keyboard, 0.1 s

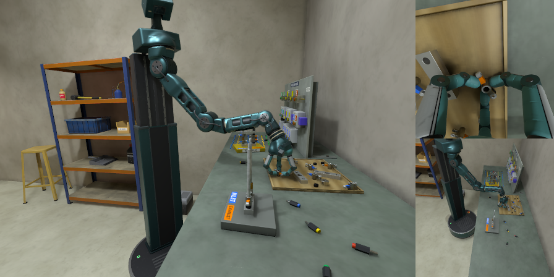R 290 329 780, 0 100 -1, -67 1 74, 19, tips 0 -17 137, 16 9 137, -15 9 137. Base. Camera 342, -1 20 98, 100 3 0

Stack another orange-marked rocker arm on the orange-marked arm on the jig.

> z2 index -2 -1 1 middle 2 -1 1
